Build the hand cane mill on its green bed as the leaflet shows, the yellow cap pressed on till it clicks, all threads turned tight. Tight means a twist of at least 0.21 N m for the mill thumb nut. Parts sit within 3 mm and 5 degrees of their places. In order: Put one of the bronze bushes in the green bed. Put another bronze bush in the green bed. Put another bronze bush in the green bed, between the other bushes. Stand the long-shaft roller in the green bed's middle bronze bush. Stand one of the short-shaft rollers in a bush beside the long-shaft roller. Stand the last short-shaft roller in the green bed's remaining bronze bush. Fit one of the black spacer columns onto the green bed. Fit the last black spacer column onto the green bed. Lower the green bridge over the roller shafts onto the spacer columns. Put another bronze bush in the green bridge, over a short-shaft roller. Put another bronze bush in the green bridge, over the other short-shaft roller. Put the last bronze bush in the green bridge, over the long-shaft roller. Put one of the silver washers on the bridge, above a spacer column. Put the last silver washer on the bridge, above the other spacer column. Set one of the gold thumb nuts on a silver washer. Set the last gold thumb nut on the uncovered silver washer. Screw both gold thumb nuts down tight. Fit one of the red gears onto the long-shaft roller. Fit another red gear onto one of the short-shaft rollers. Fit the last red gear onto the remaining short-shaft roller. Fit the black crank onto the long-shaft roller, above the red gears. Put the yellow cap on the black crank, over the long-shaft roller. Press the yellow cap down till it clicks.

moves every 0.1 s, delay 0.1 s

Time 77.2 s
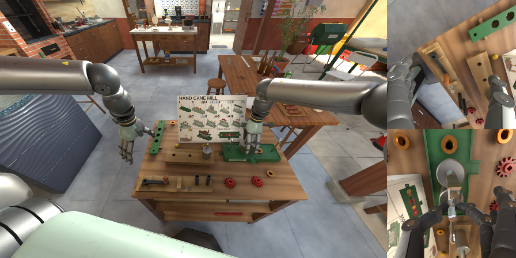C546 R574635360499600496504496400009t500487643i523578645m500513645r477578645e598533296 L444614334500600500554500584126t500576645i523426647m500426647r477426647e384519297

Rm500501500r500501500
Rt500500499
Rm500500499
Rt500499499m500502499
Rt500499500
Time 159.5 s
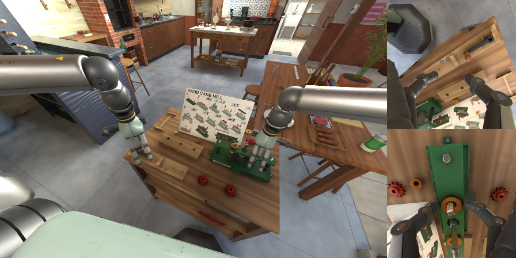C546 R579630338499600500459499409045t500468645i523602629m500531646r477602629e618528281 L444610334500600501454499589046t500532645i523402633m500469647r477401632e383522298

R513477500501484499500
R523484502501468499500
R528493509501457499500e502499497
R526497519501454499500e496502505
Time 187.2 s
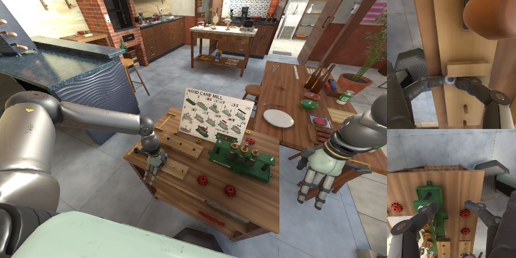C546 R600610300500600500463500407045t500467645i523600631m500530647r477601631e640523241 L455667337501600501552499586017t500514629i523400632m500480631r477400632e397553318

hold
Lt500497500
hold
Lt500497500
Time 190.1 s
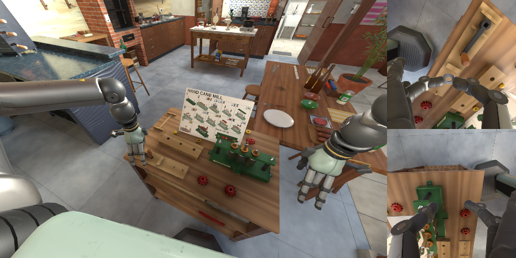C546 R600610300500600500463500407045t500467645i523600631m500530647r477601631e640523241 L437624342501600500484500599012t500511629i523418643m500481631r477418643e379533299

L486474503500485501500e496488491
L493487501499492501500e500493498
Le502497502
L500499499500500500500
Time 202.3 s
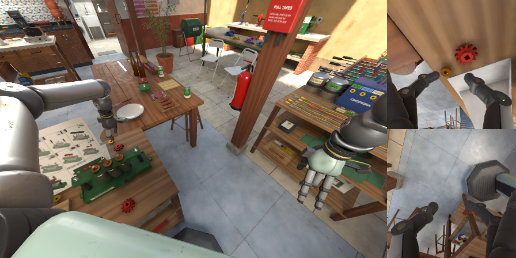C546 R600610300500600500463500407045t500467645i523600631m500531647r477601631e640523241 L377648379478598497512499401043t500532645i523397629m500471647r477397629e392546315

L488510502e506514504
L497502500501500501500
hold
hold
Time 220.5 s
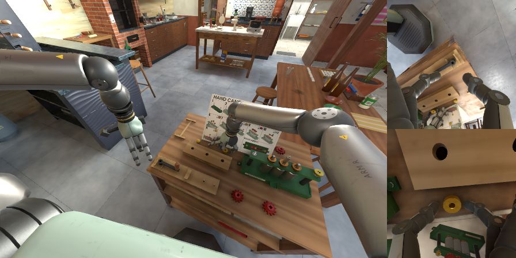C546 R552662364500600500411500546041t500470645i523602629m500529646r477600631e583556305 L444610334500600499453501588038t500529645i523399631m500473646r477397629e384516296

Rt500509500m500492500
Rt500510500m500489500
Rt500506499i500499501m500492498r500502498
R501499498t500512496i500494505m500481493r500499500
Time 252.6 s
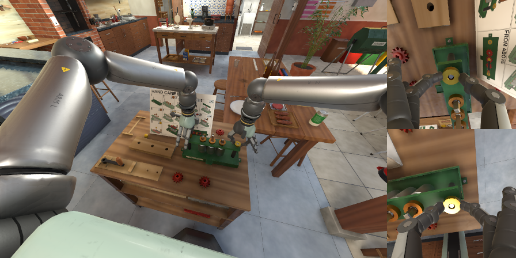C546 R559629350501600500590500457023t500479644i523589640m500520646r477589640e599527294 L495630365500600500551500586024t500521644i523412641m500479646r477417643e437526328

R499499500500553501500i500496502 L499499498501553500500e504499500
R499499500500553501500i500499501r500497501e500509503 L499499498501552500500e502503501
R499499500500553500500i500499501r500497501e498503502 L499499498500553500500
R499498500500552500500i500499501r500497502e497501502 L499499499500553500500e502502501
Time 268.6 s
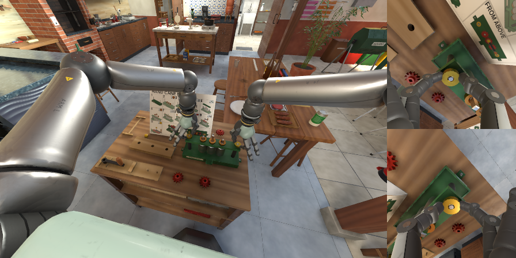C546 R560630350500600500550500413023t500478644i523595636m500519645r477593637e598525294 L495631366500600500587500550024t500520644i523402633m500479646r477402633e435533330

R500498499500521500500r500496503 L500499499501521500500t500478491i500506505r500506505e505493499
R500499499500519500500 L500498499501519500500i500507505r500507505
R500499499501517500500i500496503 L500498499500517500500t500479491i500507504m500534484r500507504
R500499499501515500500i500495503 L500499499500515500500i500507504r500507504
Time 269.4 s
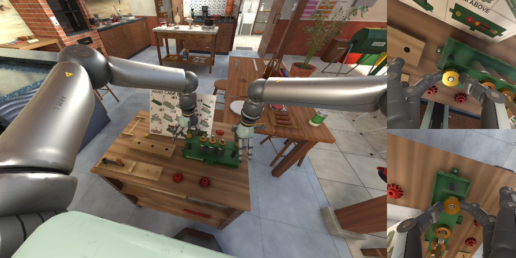C546 R559630350500600500513500401023t500479644i523586642m500520646r477589640e599528294 L495631366499600500599501512023t500520644i523417642m500479646r477417643e437530329

hold
R500498499500503500500 L499499499501503500500
R500498499500516500500 L499499498501517500500
R500499499501531500500 L500499498500531500500
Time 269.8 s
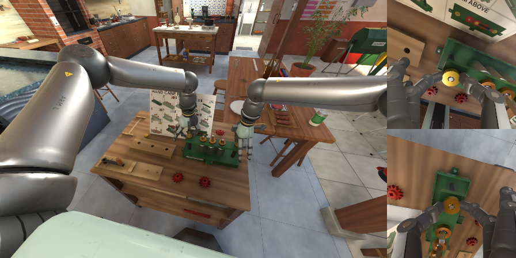C546 R559630350501600500502500400023t500479644i523586642m500520646r477589640e600529294 L495631366499600501600501502023t500521644i523423645m500479646r477421645e437529329

R500499499501536501500 L500499498500536500500
R500498499500535501500e500507502 L499499498500536500500
R500498499500530500500 L499499498500531500500
R500498499500524500500 L498499495500525500500
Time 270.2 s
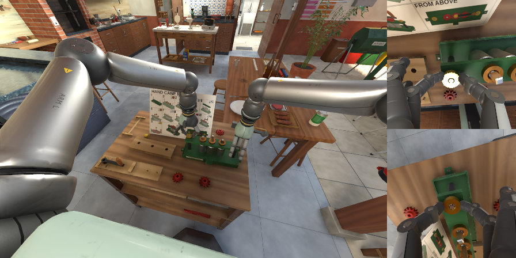C546 R559630350500600500454500411023t500480644i523586642m500520646r477589640e601531294 L495631366500600501588501453021t500520644i523423645m500482646r477421645e438526328

R500498499500515500500 L497499494500515500500
Lm500530485r500501500
hold
hold
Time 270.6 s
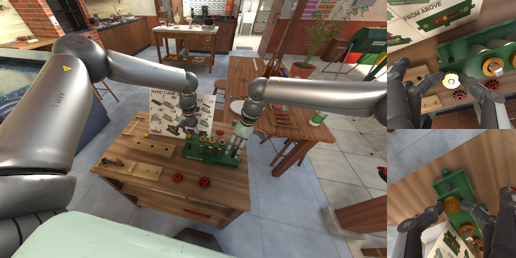C546 R559630349500600500443500418023t500480644i523586642m500521646r477589640e601532294 L495631366500600502582501442020t500520644i523423645m500482646r477423645e438525328

hold
R500499499501510500500 L496499494499498500500t500481492m500527487
R500499499501519500500 L496499494499495500500t500491497m500513495
R500498500500521500500 L496499494499493501500t500501500m500501500
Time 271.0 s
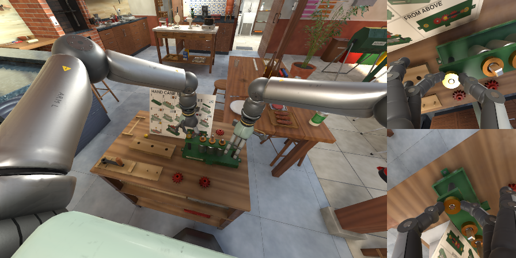C546 R559630349500600500432500426023t500479644i523586642m500521646r477589640e602533294 L495631366500600502584501445021t500520644i523423645m500482646r477423645e438525328

R500499500500519500500e496500502 L496499494498491501500m500499500
R500499499501512500500 L497500495498481500500
R500499499501505499500 L497500497499470500500t500500499m500500499
Rt500520492m500466483r500499500 L498500498500466500500t500501499i500498499m500500499r500498499
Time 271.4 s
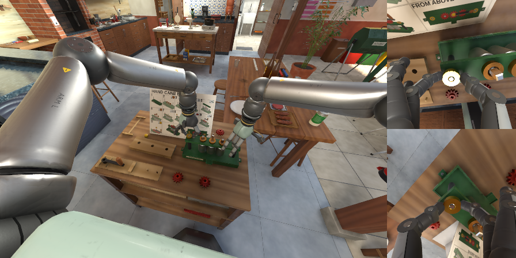C546 R560630350500600500421500438024t500479644i523586642m500521647r477589640e602533294 L495631366500600500593500464028t500523645i523423645m500478647r477423645e438526329

R500499499500502500500 L499500499500467500500t500496499i500475484m500505499r500475484
L500500499500479500500t500487496i500479488m500518494r500480488
Rr500496502 L500499500500492500500t500479492i500491495m500530487r500491495
R500499499r500494503 L500499499500498500500t500477491i500506504m500533484r500506504
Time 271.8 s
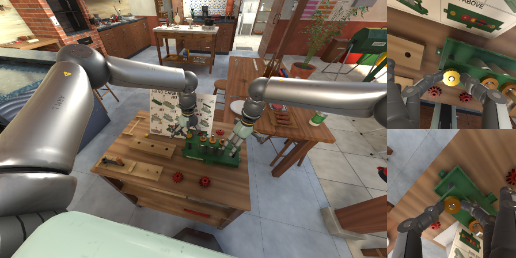C546 R560630350500600500421500439024t500479644i523586642m500521647r477588640e602533294 L495631366500600501600500501025t500522644i523403634m500480646r477404634e436529329

L500499499500499500500i500507505r500507505
Rr500495503 Li500507504r500507504
Rr500495502 L500499499500502500500i500507504r500507504
L500499499500512500500i500507504r500507504e505494499
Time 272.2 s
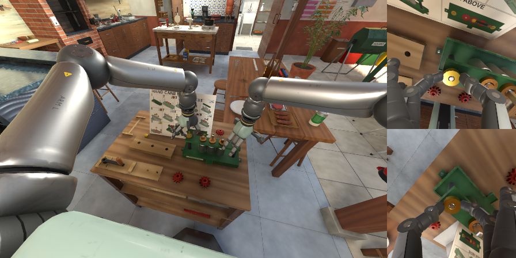C546 R560630350500600500421500439024t500479644i523586642m500521646r477580644e602533294 L495631366500600500600500501023t500522644i523413640m500481646r477413640e436530329

L500499499500521500500i500507504r500507504
L500499499500523500500i500507503r500507503
L500499499500522500500
L500499499501520500500
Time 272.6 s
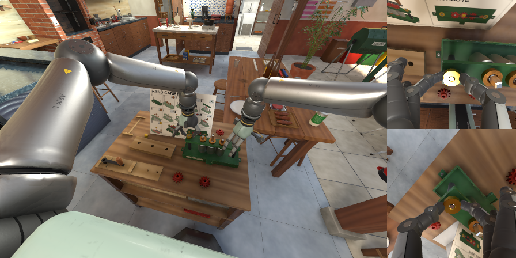C546 R559630350500600500421500439024t500479644i523586642m500521646r477578645e602533294 L495631366499600500596501470024t500522644i523421644m500481646r477421644e438527329

L500499499501518500500
L499499498500515500500
L499499496499512500500
L498499496499507500500
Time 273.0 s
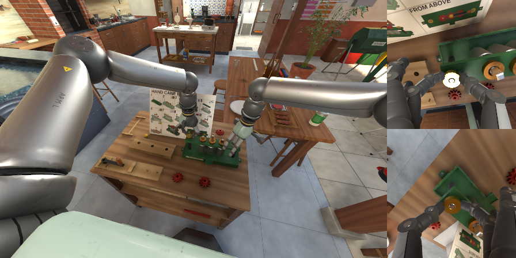C546 R559630350500600500421500439024t500479644i523586642m500521646r477578645e602533294 L495631366500600501587501451021t500521644i523422644m500482646r477422645e438525328

hold
hold
Rt500515494m500473488 L497499496500497500500t500484494i500500501m500524490
Rt500505498m500490497 L497499496500494500500t500494498i500500501m500508497
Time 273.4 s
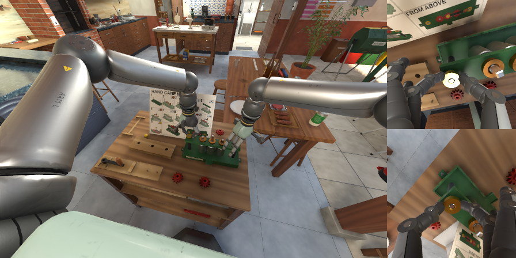C546 R559630350500600500421500439024t500479644i523586642m500521647r477578645e602533294 L495631366500600501586500449021t500521644i523422644m500482646r477422645e438525328

Rt500499500m500500501 L497499496499493500500t500501500i500501500m500500501
Rm500501500 L498500496499490500500i500501500m500499500
Rt500499500 L498500496499476500500
Rt500499500 L498499496499462500500t500500499m500500499
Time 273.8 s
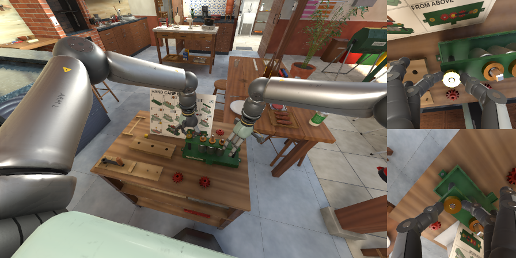C546 R560630350500600500420500440029t500478644i523586642m500524647r477578645e602533294 L495631366500600500595500467027t500523645i523423645m500478647r477422645e437527329

Rt500497500m500501499 L499499497500454500500t500503500i500496498m500499499r500497499
Rt500493500i500505496m500505499r500508496 L500500499500456500500t500497500i500475484m500505499r500476485
Rt500492500i500509494m500506499r500514492 L500500499500473500500t500488497i500480488m500518494r500480489
Rt500495500i500513491m500504500r500514492 L500499499500490500500t500479493i500492496m500531487r500492495
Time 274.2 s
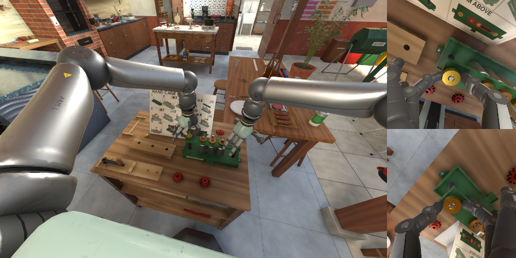C546 R560630350500600500420500440037t500472644i523590639m500528646r477584642e602533294 L495631366500600501597500524026t500523645i523405635m500479646r477405635e436531330

Ri500510492m500501500r500513492 L501499498500498500500t500479492i500506504m500530486r500507504
Rr500510493 L501499498500499500500t500478491i500507505m500532484r500507505
Ri500504497r500509493 Li500507504r500507504
Ri500507494 L501499497500503500500t500479491i500507504r500507504
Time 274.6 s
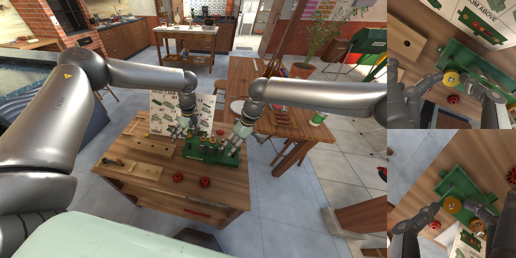C546 R560630350500600500420500440041t500470644i523597634m500529646r477599632e602533294 L494631366500600501596500527023t500521644i523411639m500481646r477411639e436531330

Rr500504497 L501499497500511500500i500507504m500532484r500507504
Ri500504496 L501499497500518500500i500507504r500506503
L501499496500522500500i500507503r500506503
L500499496500521500500
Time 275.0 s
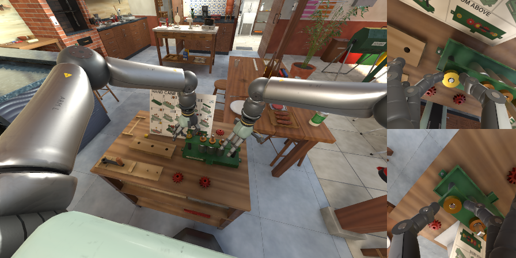C546 R560630350500600500420500440041t500470644i523602630m500529646r477603629e602533294 L495631366500600501599500510022t500521644i523418643m500481645r477418643e436530329

L500499495499514500500
hold
hold
hold
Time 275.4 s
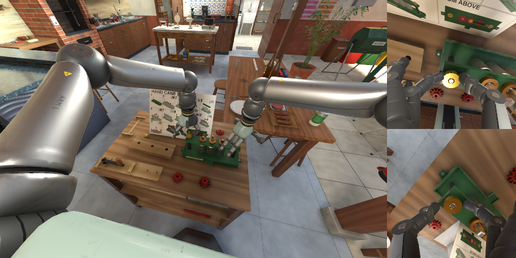C546 R559630350500600500420500440041t500470644i523602629m500529646r477603629e602533294 L495631366500600501600500496022t500521644i523422644m500481645r477421644e436529329

hold
hold
R499498497
hold
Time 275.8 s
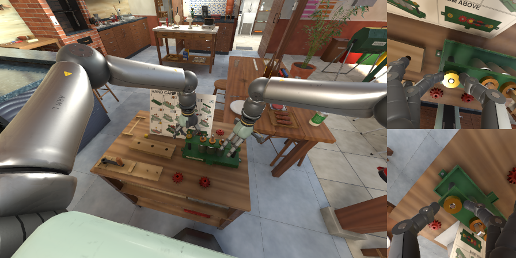C546 R559630350500600500420500440041t500470644i523603629m500529646r477603629e602533293 L495631366500600501600500496022t500521644i523422644m500481645r477421644e436529329

hold
hold
L499499494500499500500t500489496m500517494
L499499494500496500500t500501500m500501500
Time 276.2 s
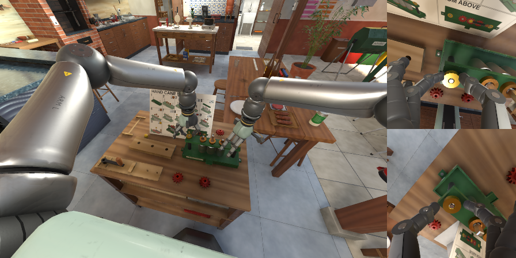C546 R559630349500600500420500440041t500470644i523603629m500529646r477603629e602533293 L495631366500600501600500496022t500521644i523422644m500481645r477421644e436529329

L500499494499495500500m500499500
L500499495499492500500
L500499497500479500500t500500499e503503501
L500499498500466500500i500498499m500500499r500498499
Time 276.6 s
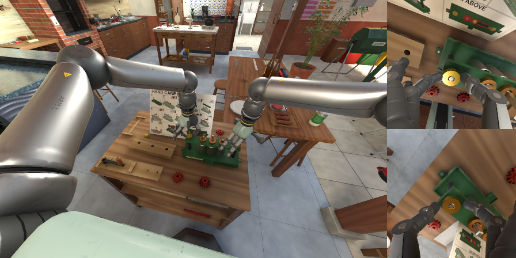C546 R559629350500600500420500440041t500470644i523603629m500529646r477603629e602533294 L495631366500600501599500516029t500524645i523422644m500478646r477421644e436530329

L500499499500461500500t500504500i500497499m500497500r500497499
L500499500499462500500m500497499
L500500499500476500500t500503500
L500500499500491500500i500491495m500498500r500491495
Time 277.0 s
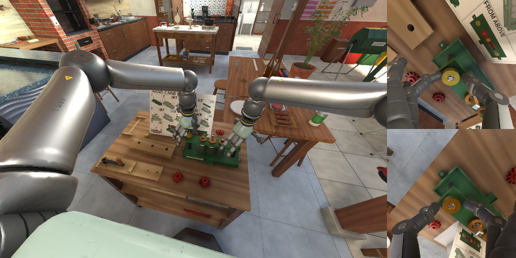C546 R559630350500600500420500440041t500470644i523603629m500529646r477603629e602533294 L495631366500600500579500562034t500527644i523419643m500475645r477418643e435533330

Lt500501500i500487492r500487492
R500499499 Li500487492m500499501r500487491
Lt500501501i500489493m500499501r500488491
L500499497i500492494r500491493
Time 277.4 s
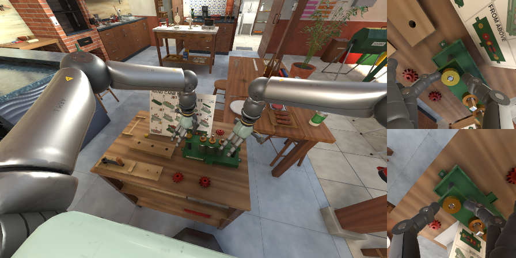C546 R559629350500600500420500440041t500470644i523603629m500529646r477603629e602533294 L495631366500600500578500563037t500528644i523405635m500473646r477404634e435533330

L500499496t500499500i500493494m500501500r500493495
Lt500495500m500505500
hold
Lt500495500m500505500
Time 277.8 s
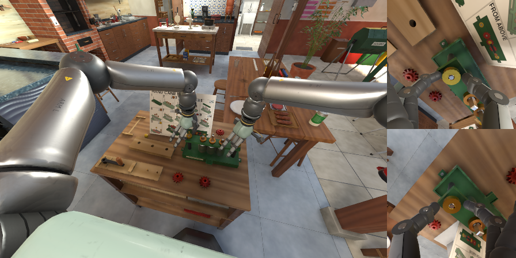C546 R559629350500600500420500440041t500470644i523603629m500529646r477603629e602533294 L495631365500600500578500562031t500525645i523398629m500477646r477398630e435533330

Lt500495500m500505500
Lt500495500m500505500
Lt500495498i500501501m500509497r500499499
Lt500483493i500503503m500527488r500502501
Lt500472486i500506505m500542475r500505504
Lt500469484i500506505m500544472r500507505
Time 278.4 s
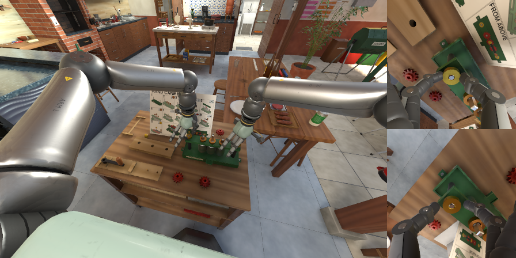C546 R559630350500600500420500440041t500470644i523603629m500529646r477603629e602533294 L495631365500600500578500562023t500521644i523400631m500480646r477403634e435533330

L499498499500501500500t500469484i500506505m500545472r500505504
L499498498501508500500i500506505r500503502
L499498498501515500500i500507505r500501501
L499498498500517500500i500507504r500501501
